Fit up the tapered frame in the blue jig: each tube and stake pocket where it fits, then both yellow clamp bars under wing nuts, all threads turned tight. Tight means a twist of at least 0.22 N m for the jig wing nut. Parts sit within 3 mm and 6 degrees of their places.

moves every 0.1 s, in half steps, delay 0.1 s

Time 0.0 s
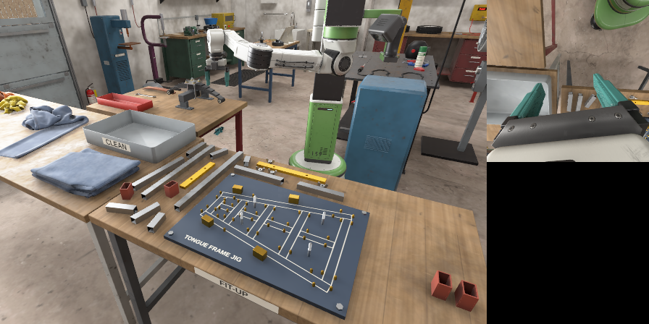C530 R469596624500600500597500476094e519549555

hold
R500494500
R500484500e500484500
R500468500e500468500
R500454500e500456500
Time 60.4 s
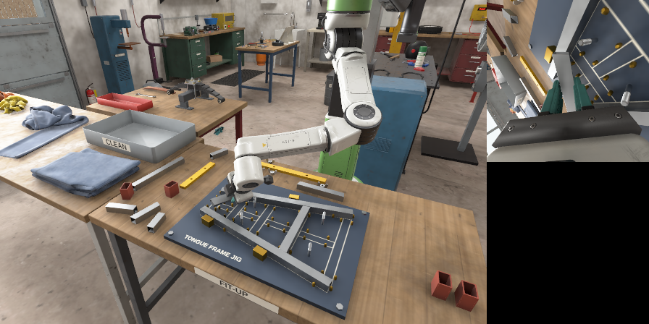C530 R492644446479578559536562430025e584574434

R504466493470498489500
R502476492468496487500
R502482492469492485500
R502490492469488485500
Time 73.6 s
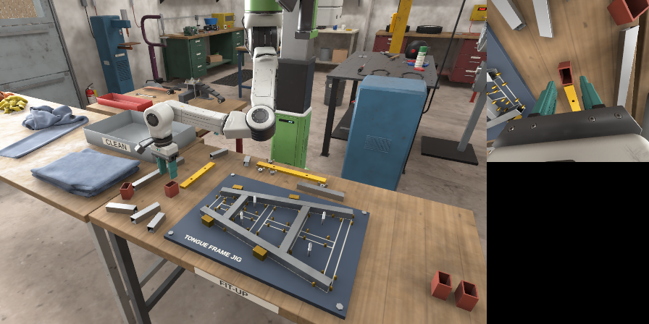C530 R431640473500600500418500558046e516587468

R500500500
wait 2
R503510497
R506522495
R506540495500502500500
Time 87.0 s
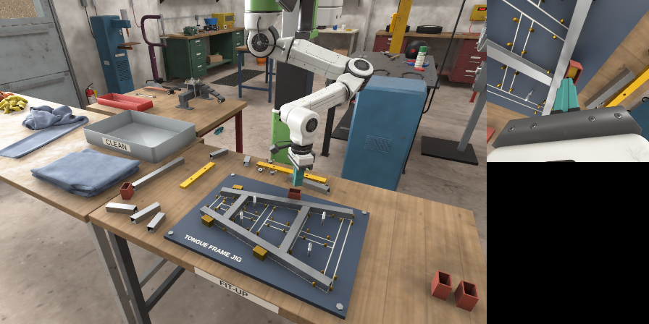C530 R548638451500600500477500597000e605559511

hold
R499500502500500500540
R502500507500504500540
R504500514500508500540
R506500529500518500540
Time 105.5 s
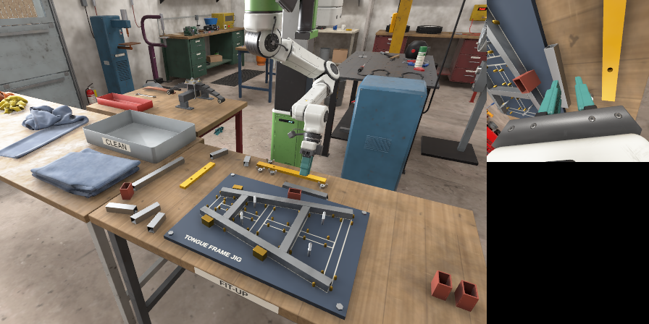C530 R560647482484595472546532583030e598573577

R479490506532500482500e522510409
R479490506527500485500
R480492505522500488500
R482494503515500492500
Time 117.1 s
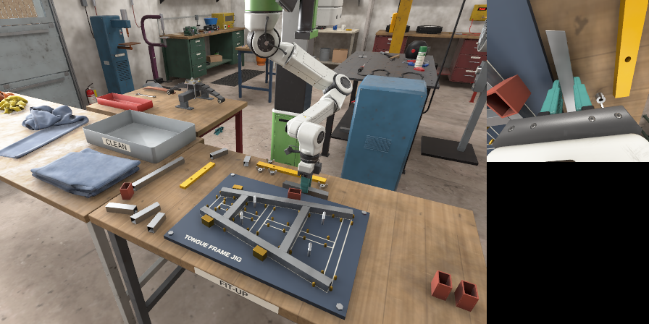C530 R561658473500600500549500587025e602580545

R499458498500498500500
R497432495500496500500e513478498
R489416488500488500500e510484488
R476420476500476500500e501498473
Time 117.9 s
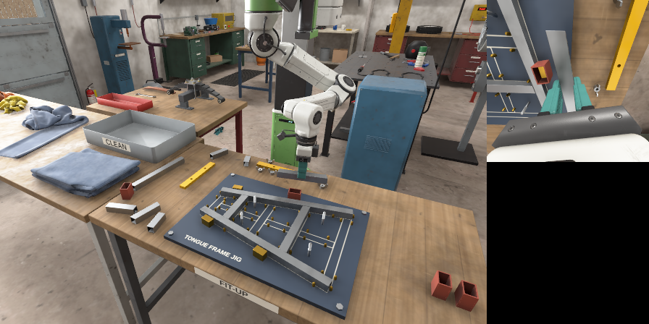C530 R554638466500600500524500597025e602579538

R463498462500462500500
R461498464500462500500e482514447
R463498464498462499500e485508450
R463498464498462499500e483504449
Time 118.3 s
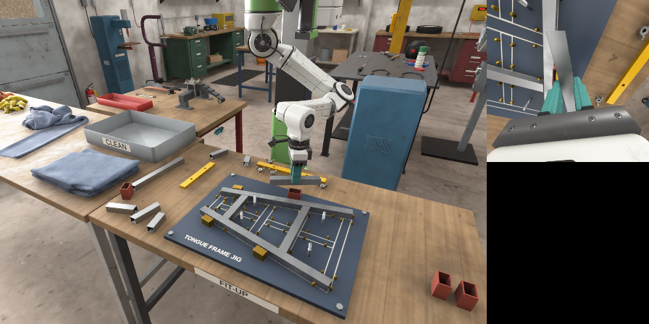C530 R546638458500600501497499600025e598584527

R463498464499462502500e484500447
R463498464500462500500e482500447
R463498462500460500500e480502448
R461498462498460499500e482496449
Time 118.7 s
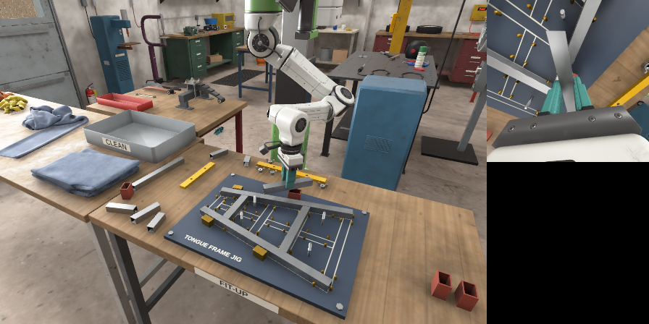C530 R538638450500600500470500595025e594585517

R463498462498462499500e481496451
R463498464500462500500e473506457
R463498464499462502500
R463498464499462502500e468510459
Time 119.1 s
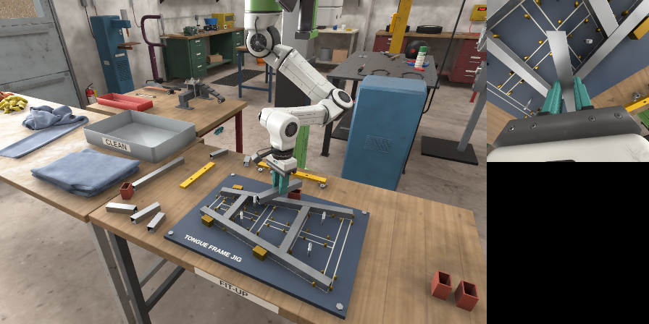C530 R530638442500600500444500583025e589585506

R463498464500462500500e476496453
R463500464500462500500e474492453
R464504465498464499500
R466514465498464499500
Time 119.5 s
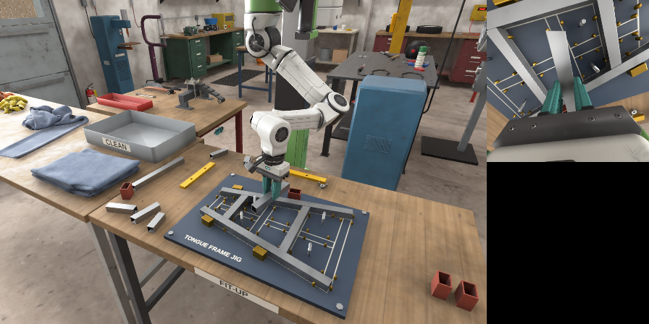C530 R523638435500600500424500565025e583585497

R470524473500470500500
R478534481500480500500
R489530488498490499500
R495518496
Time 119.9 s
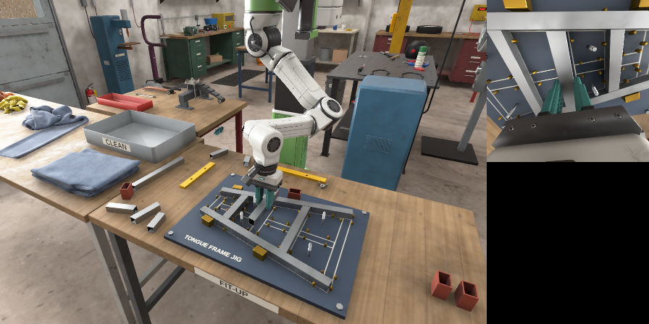C530 R517644430500600500413500549025e576588492

R500506500
hold
hold
hold
R502504501500498500500
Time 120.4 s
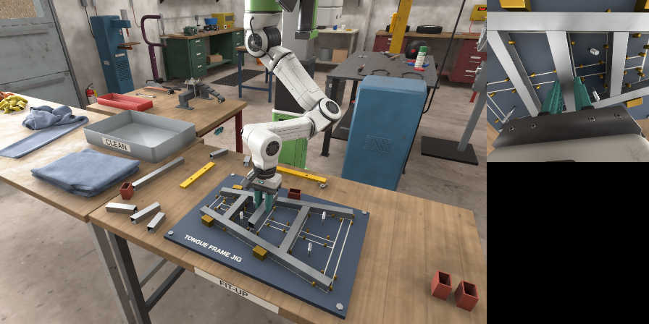C530 R517646429500600500413500549025e575590492

R502512501
R502516501
R499514502
R498510501
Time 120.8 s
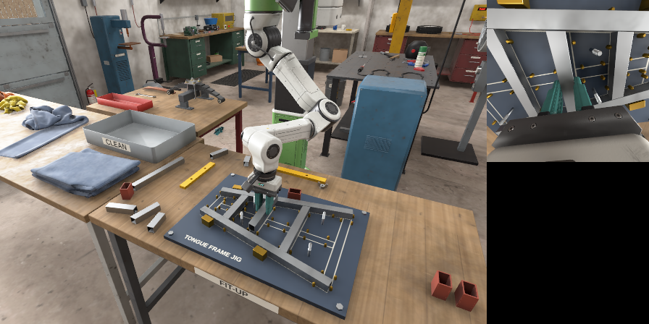C530 R518648429500600500412500548025e575590493

R493508502
R493506504
R494506505
R498508501
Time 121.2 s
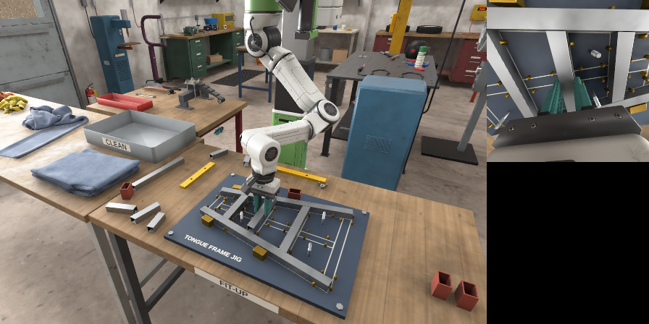C530 R516650430500600500412500548025e574591493

R500514500
R500516500
R499516502
R500510500
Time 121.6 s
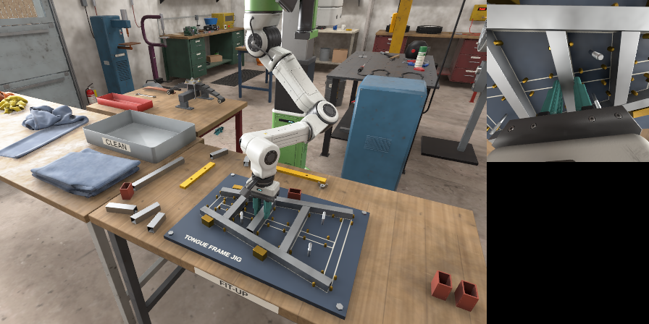C530 R516654430500600500412500548025e573592494

R500504500
R500500500
hold
R500500500499500502500
hold
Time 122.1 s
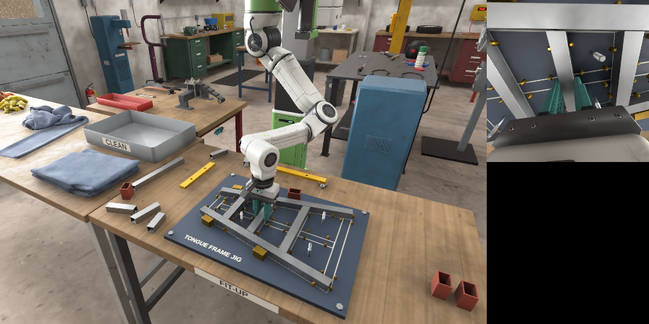C530 R516655430500600500412500548025e573592494

hold
R500500500500500500515
hold
hold
hold
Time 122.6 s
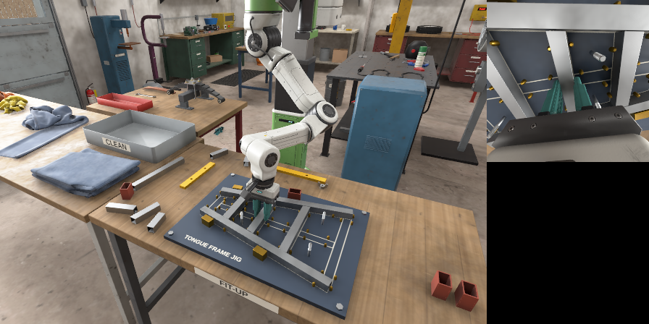C530 R516655430500600500412500548025e573592494

hold
R499500502
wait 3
R500490500
R500476500
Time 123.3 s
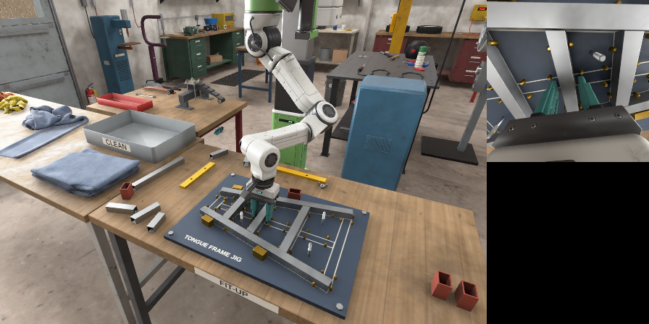C530 R516655430500600500412500548040e573593494

R500454500
R500438500
R502434501e509484490
R500440500
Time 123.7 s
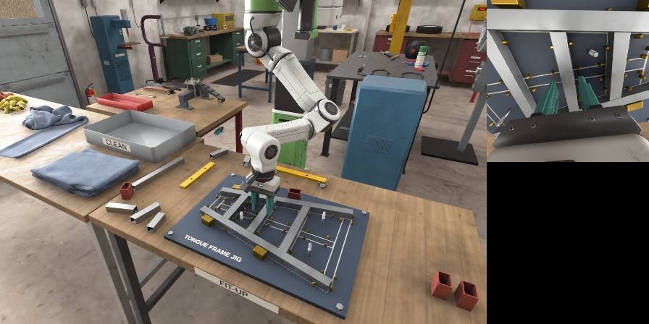C530 R516647430500600500412500548040e575590492

R500456500
R500472500
R500488500500500500500
hold
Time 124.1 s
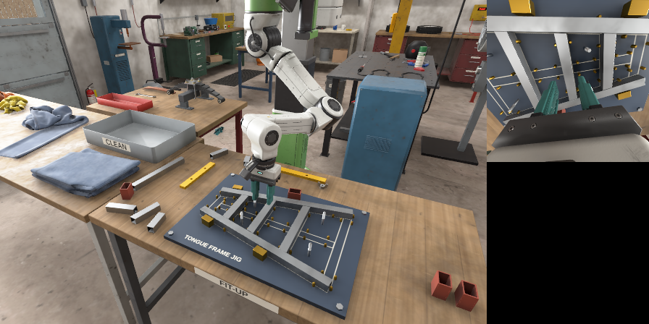C530 R516637430500600500412500548040e576587491

hold
hold
B501499500
B501498500
hold
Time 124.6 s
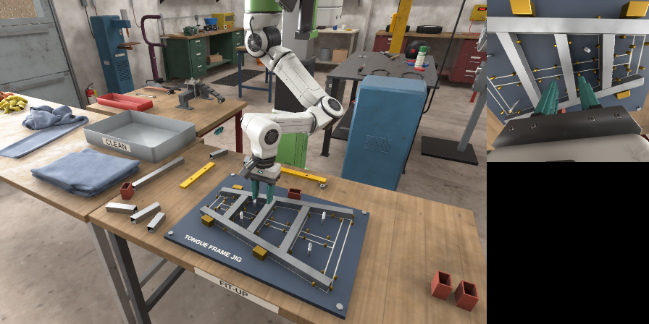C530 R516637430500600500412500548040e576587491

hold
hold
hold
R489500501
R474500503500502500500
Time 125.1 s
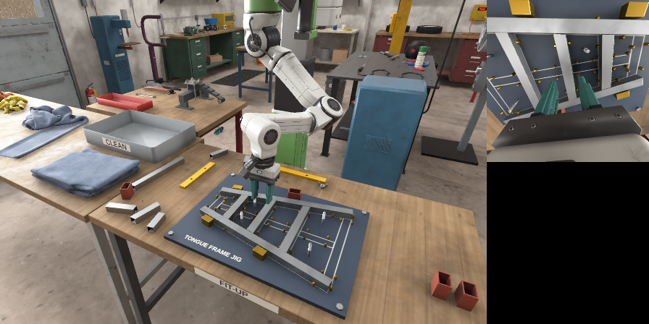C530 R516637430500600500412500548040e576587491

R446500505500504500500e484484468
R425500507500504500500e474478455
R408500509500506500500
R397502512500506500500
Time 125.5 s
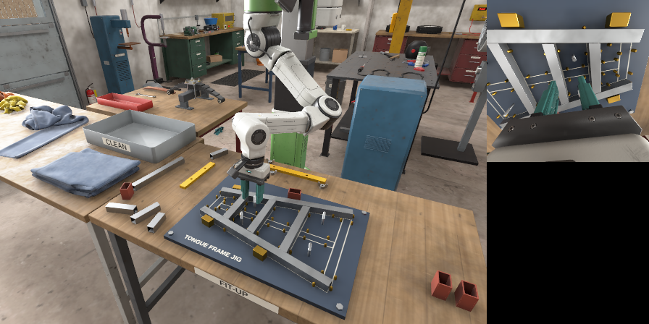C530 R508637431500600500413500550040e572585485

R392502512500506500500
R392502512500506500500
R393502511499506502500
R391502510499508502500
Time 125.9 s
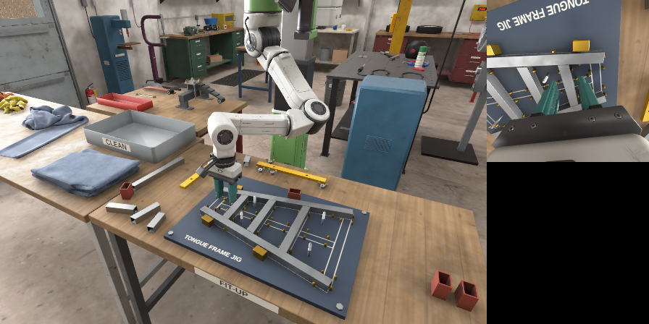C530 R484638433500600500416500554040e558585475

R391502510499508502500
R392502512500506500500
R395502511500506500500e409498476
R393500511498506499500
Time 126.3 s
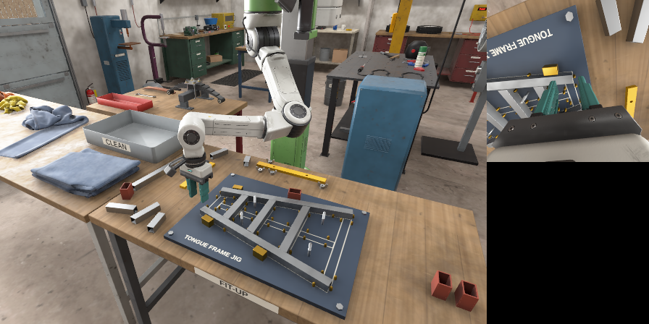C530 R462638435500600501418500558040e541584468

R393502511498506501500
R393502511499506502500
R393502511499506502500
R393504511500508500500
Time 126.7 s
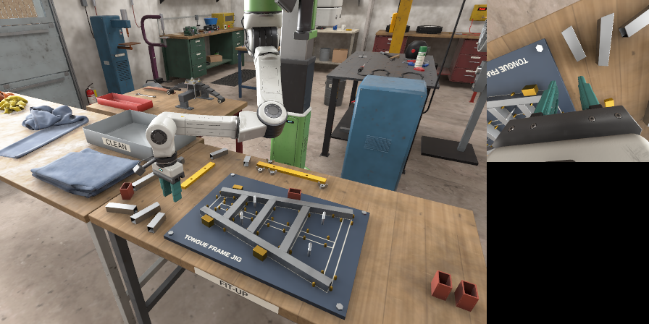C530 R440639437500600500421500561040e521582464

R399508510
R410512509499506502500
R431518507
R455520506
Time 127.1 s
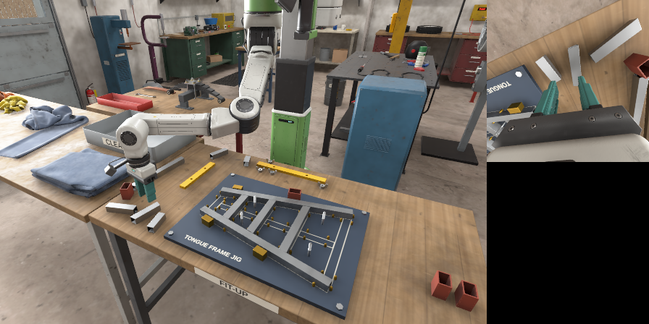C530 R419641439500600501424500565040e501578464

R479518502
R492510500500502500500
R500504500
hold
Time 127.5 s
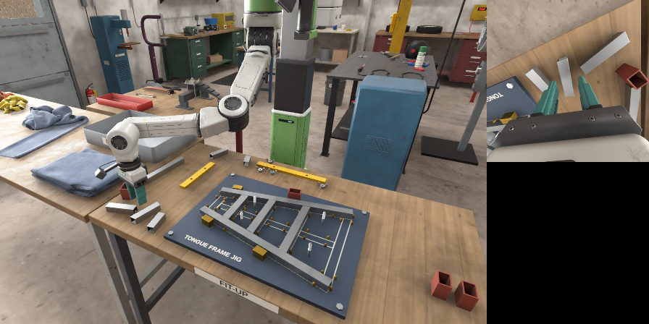C530 R412644440500600501425500566040e494577466

hold
hold
R507510504
R515522506
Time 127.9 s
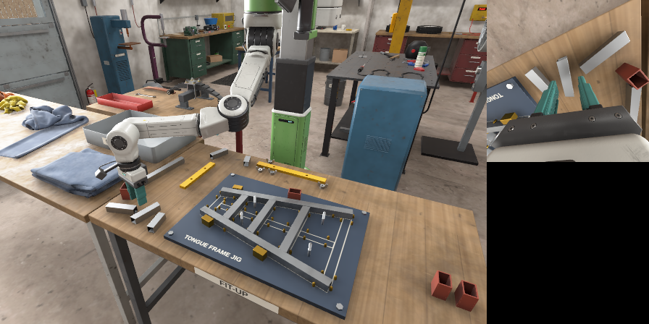C530 R412644440500600500425500566040e494577466

R519542508
R515554506498500499500
R508554507498500499500
R503542503
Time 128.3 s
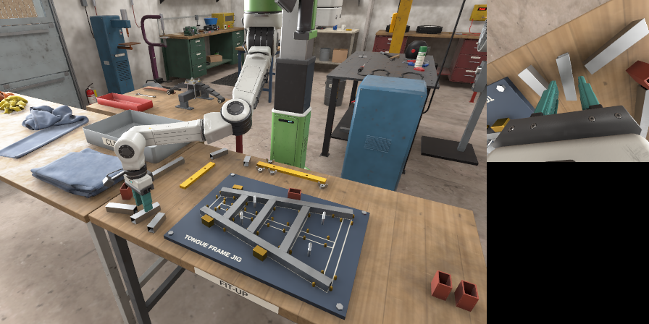C530 R416654441500600500425500566040e496581467

R500526500
R500512500
hold
hold
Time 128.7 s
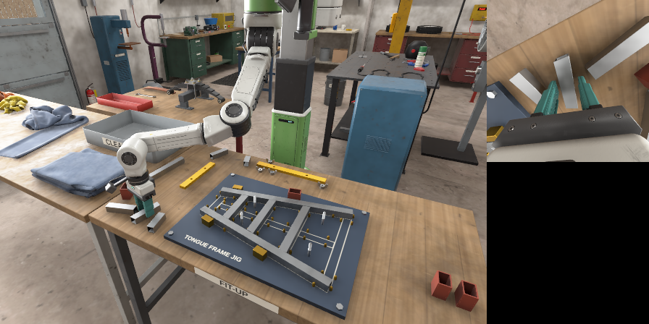C530 R416658442500600500425500566040e495583469

hold
R500498500500500500460
hold
hold
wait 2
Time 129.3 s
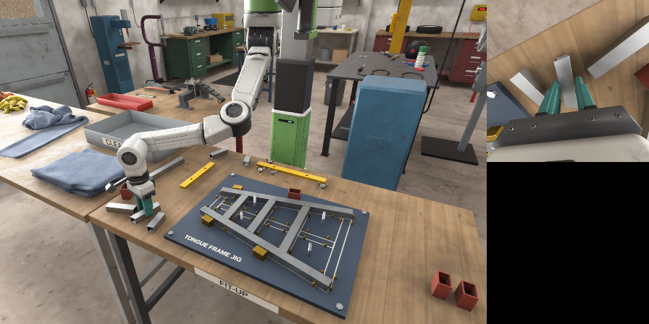C530 R416658441500600500425500566026e495583469

hold
R500492500
R500480500
R502456501500502500500
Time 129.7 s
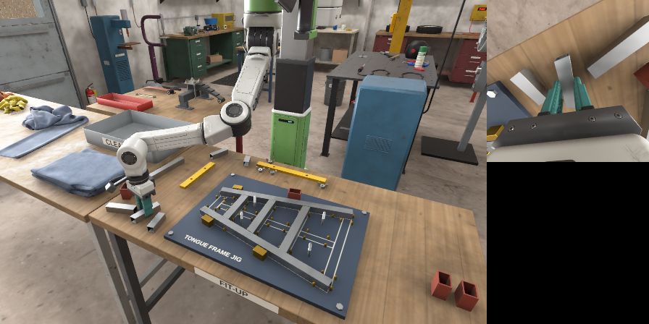C530 R416658441500600500425500566025e496583469

R506430502500508500500
R514420502500518500500
R522430502500530500500e533480480
R528452504500536500500
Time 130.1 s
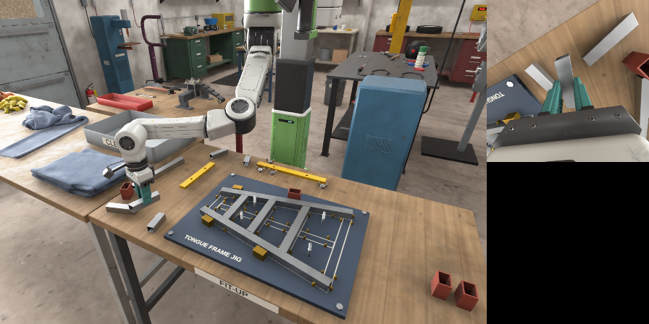C530 R418644442500600499431500572025e499579465

R527468506500540500500
R529480506501540498500
R530488505502540499500
R530494505502538501500
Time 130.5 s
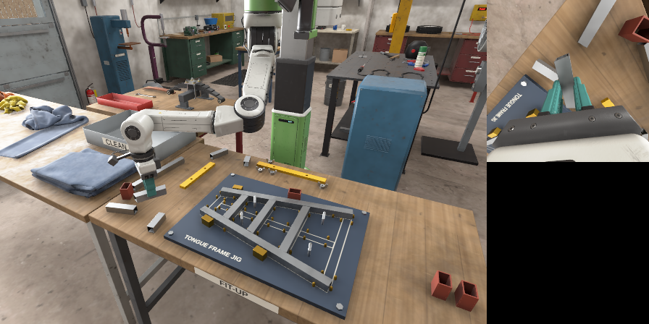C530 R424638443500600499454501589025e507576462

R528494504500538500500
R527496506500540500500
R528498504500540500500
R530500505500538500500
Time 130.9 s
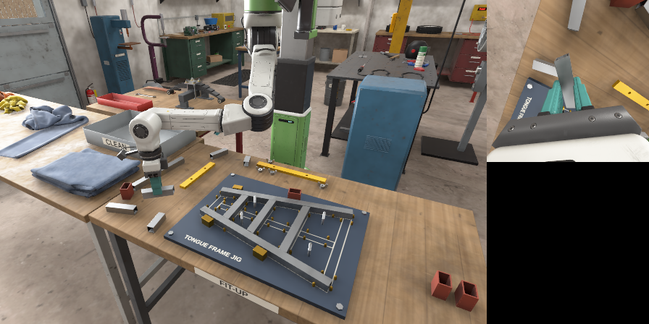C530 R429637444500600500477500597025e513575460

R530498505500538500500
R529498506501540498500
R528498504501540498500
R530500505500538500500
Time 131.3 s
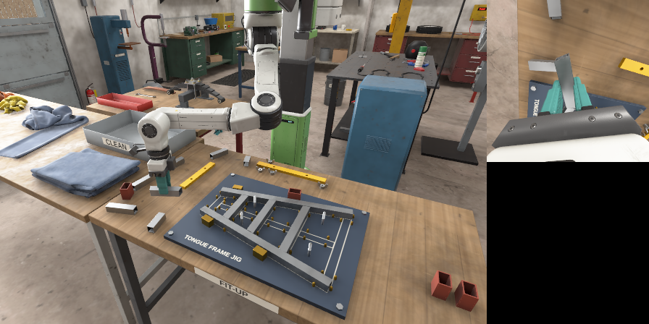C530 R436638445500600500509500600025e519573459

R530498505502538501500
R530498505500540500500e530496498
R528498504500540500500
R529500506500538500500
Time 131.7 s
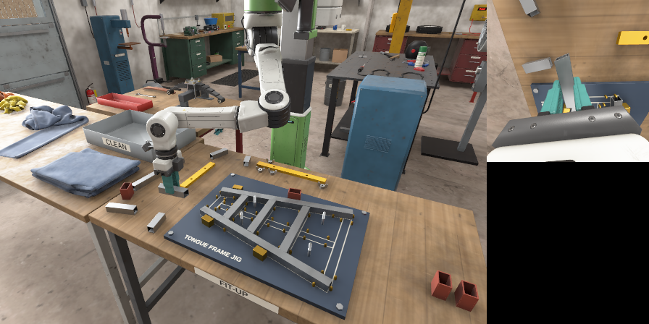C530 R442638446500600500537500593025e526571458

R528498504500538500500
R527498506500540500500
R530498505501540498500
R530498505500538500500
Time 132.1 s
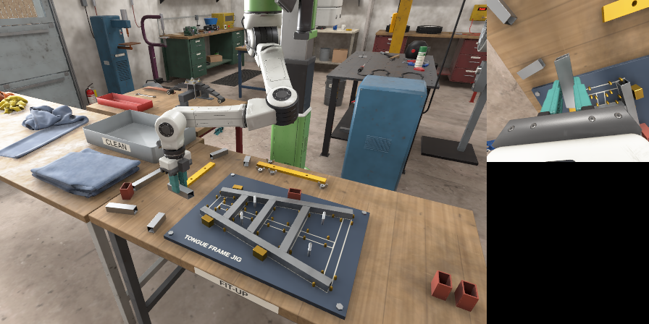C530 R448638447500600500562500579025e532569458

R528498504500538500500
R530498505500538500500
R529498506500540500500
R530498505500540500500
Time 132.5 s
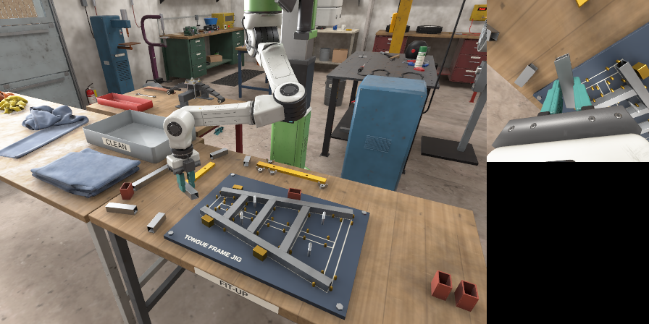C530 R454638448500600500581500559025e537565457

R528498504501540498500e525488501
R528500504501538498500
R527500506500538500500
R530498505500538500500
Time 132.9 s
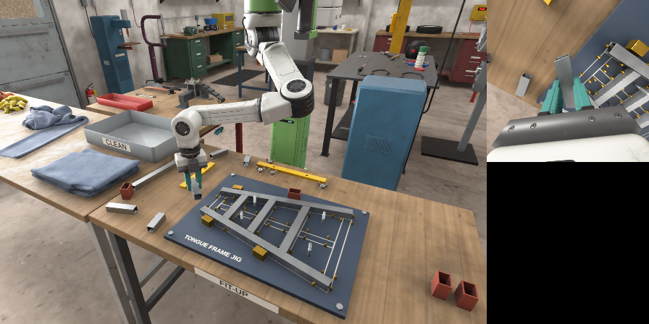C530 R460638448500600500594500534025e543563457

R529498506500540500500
R529498506500540500500
R528498504500540500500
R530498505500538500500
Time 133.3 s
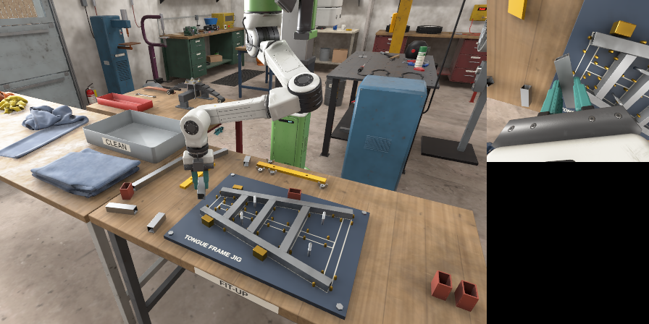C530 R466638450500600499600500505025e548559458

R530498505500538500500
R529500506501540498500
R528500504501540498500e522486504
R528506504500538500500e521490506
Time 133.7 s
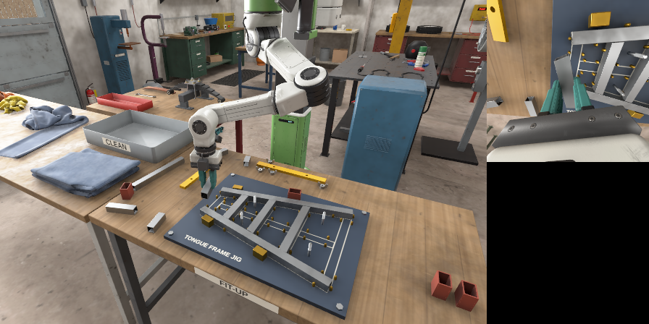C530 R472638450500600500597500477025e553554458

R526514503500536500500e521492506
R522524504500530500500
R516534503500520500500
R510532501500512500500
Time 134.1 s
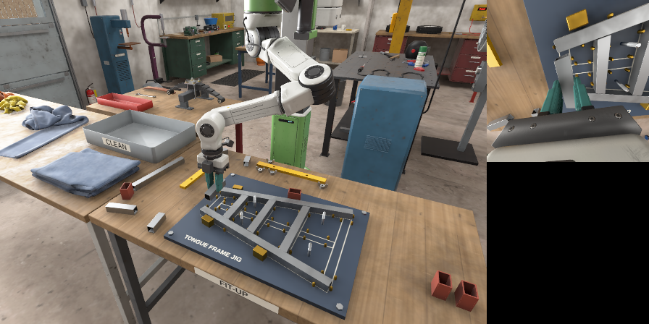C530 R477642451500600500589500455025e557553459

R504520501
R499508502
hold
hold
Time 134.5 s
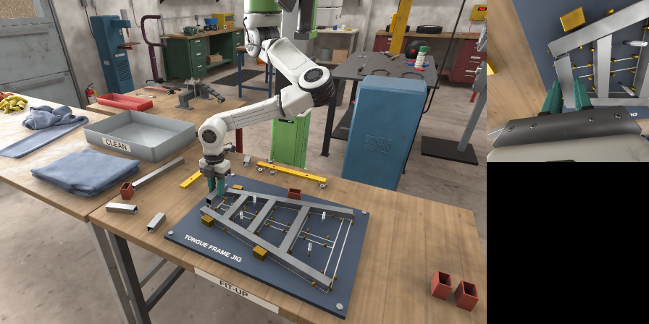C530 R477646451500600500588500452025e557555460

hold
R500504500
R500510500
R500514500
R498514499
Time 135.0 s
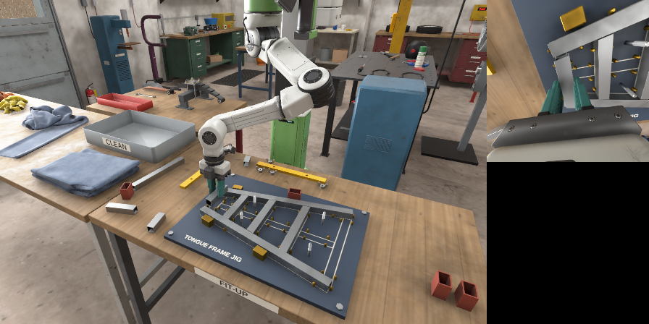C530 R477647451500600500588500452025e556556460

R498512501
R495508503
R494506505
R494506505
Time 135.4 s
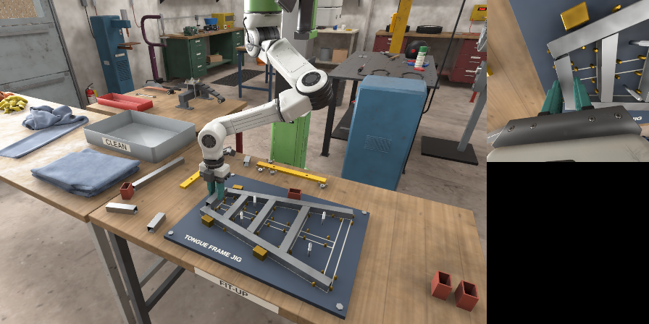C530 R477650451500600500588500452025e555557460

R497510503
R498514499
R500518500
R500516500
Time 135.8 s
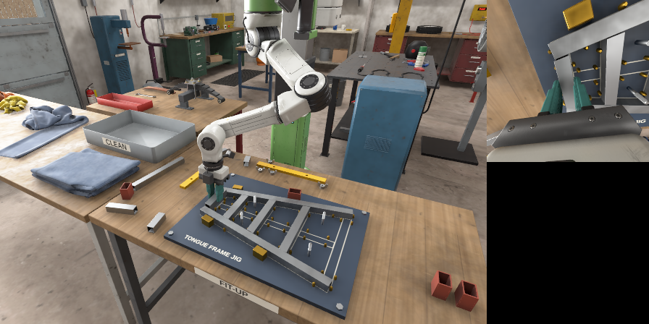C530 R476653452500600500588500452025e554559460

R500512500
hold
hold
hold
R499500502500500500516
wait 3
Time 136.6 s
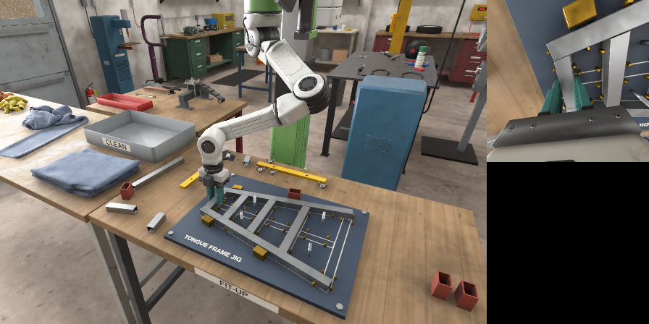C530 R476655452500600500588500452025e554560460

hold
hold
hold
hold
